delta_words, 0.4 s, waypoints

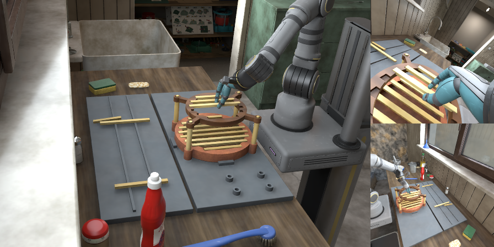R 147 624 1198, -30 95 1, -23 -8 97, 6, tips 12 25 105, 13 53 106, 5 35 60. Base. Camera 779, 3 51 86, 100 -6 0

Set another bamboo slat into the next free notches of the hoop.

R left 6 up 20 away 2 tipaway 0 open 1t500499500i500500500m500501501 B500500500
